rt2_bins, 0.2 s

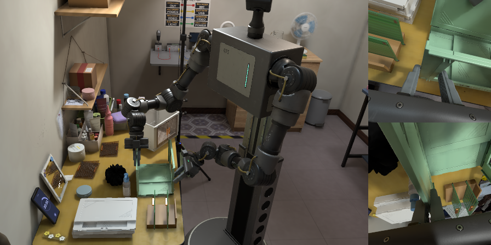R 477 -210 141, 20 43 -88, -90 43 1, 5. L 343 -73 102, 62 -29 -73, -43 -90 0, 35. Base. Camera 993 959 1091, -48 -73 -49, -85 52 5

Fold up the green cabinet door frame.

0 128 128 128 128 128 128 255 127 128 128 128 127 128 181 128 128 128
